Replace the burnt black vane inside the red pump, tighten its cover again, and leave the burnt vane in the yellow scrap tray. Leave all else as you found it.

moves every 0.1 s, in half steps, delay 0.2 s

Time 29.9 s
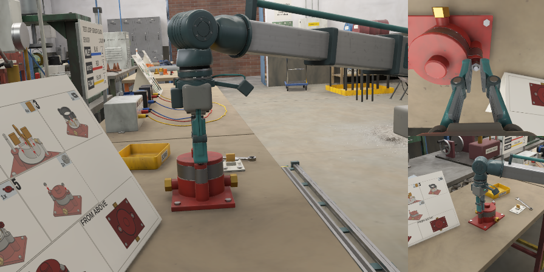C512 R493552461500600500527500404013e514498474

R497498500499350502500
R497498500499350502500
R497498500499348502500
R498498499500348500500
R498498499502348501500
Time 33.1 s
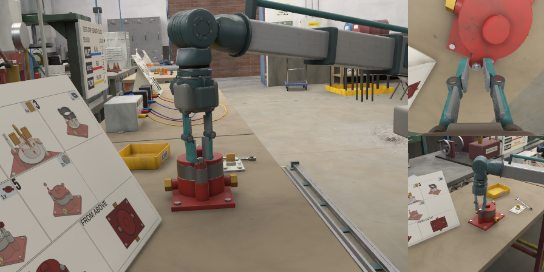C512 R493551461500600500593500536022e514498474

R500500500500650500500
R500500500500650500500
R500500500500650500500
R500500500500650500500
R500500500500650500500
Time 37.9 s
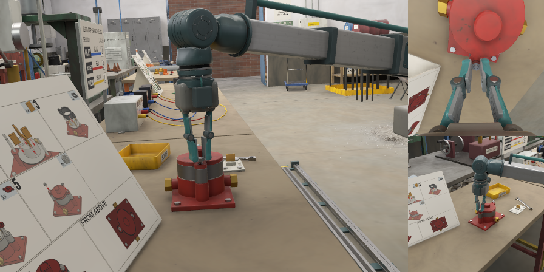C512 R493551461500600500587500549013e514498474

R500500500500428500500
R500500500500456500500
hold
hold
hold
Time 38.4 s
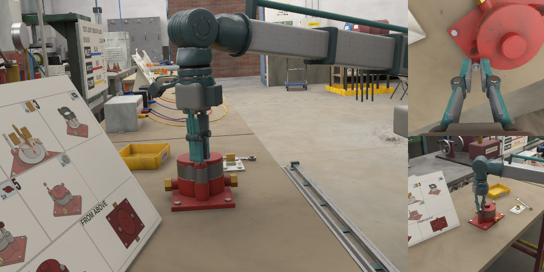C512 R493551461500600500546500589013e514498474

hold
hold
R499496502
R500492500
R500490500
hold
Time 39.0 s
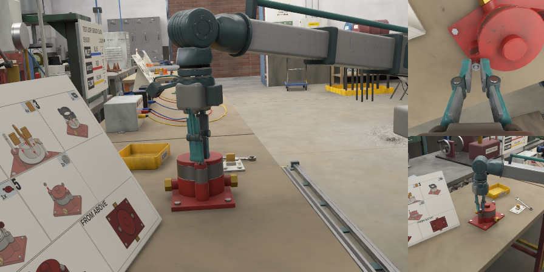C512 R493551461500600500544500590013e514498474

hold
hold
hold
R500478500
R504460498500506500500
R521462494499532502500
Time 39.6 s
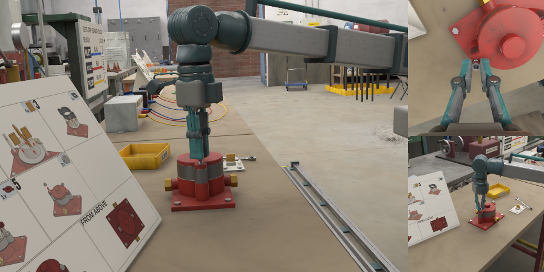C512 R493550461500600500545500590013e514496474

R540484490499564502500
R556514488500598500500
R560534486500618500500
R560544486500630500500
R556546488498634499500
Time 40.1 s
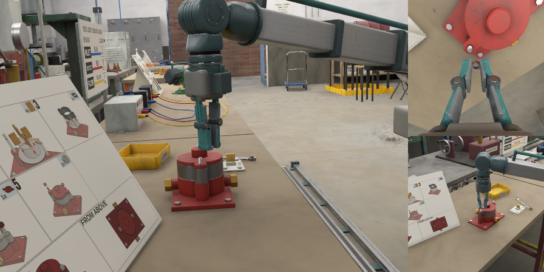C512 R500547459500600500579500562013e521494473

R555546489498636499500
R554546486498636499500
R557548486500636500500
R560552486500634500500
R559562488500618500500
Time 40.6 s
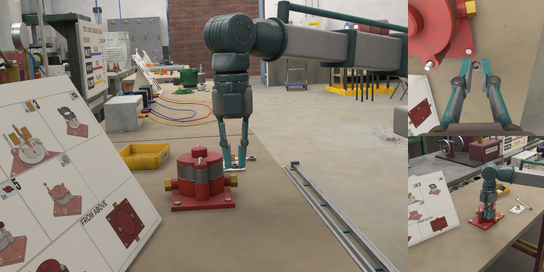C512 R511556456500600500597500474013e532503471

R553572488498596499500
R538574490498564499500
R521568494
R508546497
R503526500
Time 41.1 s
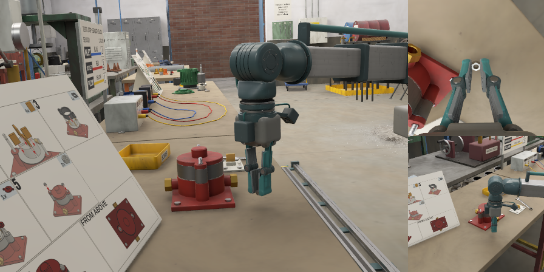C512 R521570454500600500564500423013e540514470

hold
hold
R500502500502500501511
hold
hold
R500502500500500500500
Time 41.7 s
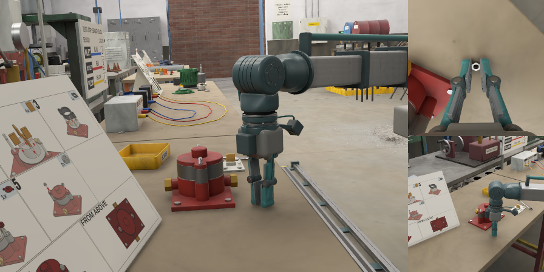C512 R521573454500600500562500422013e541517470

hold
hold
R500496500
R500476500
R499452502
R492428509499506502500
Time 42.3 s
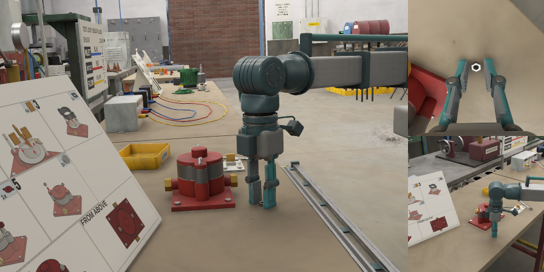C512 R521573454500600500562500422024e541517470

R484418521499520502500
R474424533495554506500
R466436539489590509500
R460452545485618511500
R459462547481630510500
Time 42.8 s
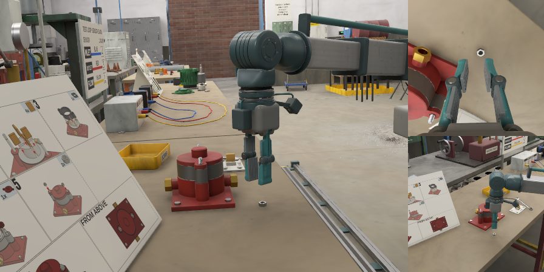C512 R518559457498600498549500413024e539504474

R457468550476634509500
R455468554475636507500
R449466561475636502500
R444464570478634494500
R444468570483634486500
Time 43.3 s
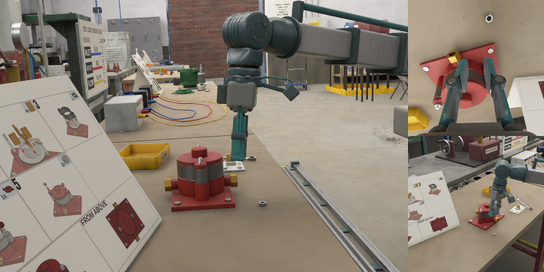C512 R510552467487599491463487408024e538499487

R449470564489634479500
R454474558494636476500
R458478554498636475500
R458482554501636477500
R460490552504630480500
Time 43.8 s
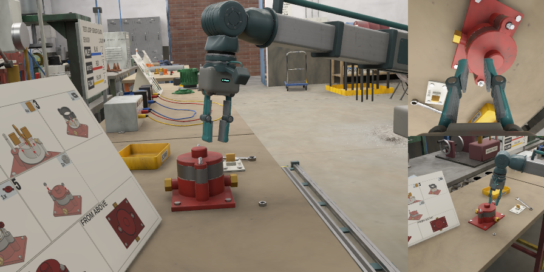C512 R500545480490599494404489476024e526493496

R466512545505598486500
R474538533504562490500
R484552518501530496500
R492552509501512498500
R497536503
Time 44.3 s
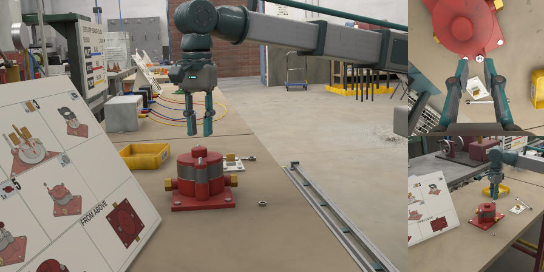C512 R493547489500600499411500545024e515495500

hold
R500508500
hold
hold
hold
